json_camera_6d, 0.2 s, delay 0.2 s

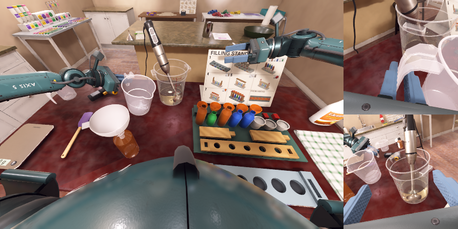R 227 -243 460, -91 -7 40, 32 -72 61, 100. L -206 -168 544, 60 -21 77, 63 72 -30, 12. Base. Head 5 50. Camera 515, 0 -65 -76
{"right": {"position": [0.227, -0.243, 0.460], "rotation": [-0.251, -0.687, -0.682, 0.322, -0.723, 0.611], "gripper": 0.100}, "left": {"position": [-0.206, -0.168, 0.544], "rotation": [0.486, -0.665, -0.567, 0.631, 0.716, -0.298], "gripper": 0.012}, "base": [0.000, 0.000, 0.000], "head": [0.087, 0.868]}

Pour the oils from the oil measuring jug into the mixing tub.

{"right": {"position": [0.227, -0.243, 0.460], "rotation": [-0.251, -0.687, -0.682, 0.322, -0.723, 0.611], "gripper": 0.100}, "left": {"position": [-0.198, -0.138, 0.563], "rotation": [0.436, -0.659, -0.613, 0.487, 0.745, -0.455], "gripper": 0.000}, "base": [0.000, 0.000, 0.000], "head": [0.087, 0.867]}
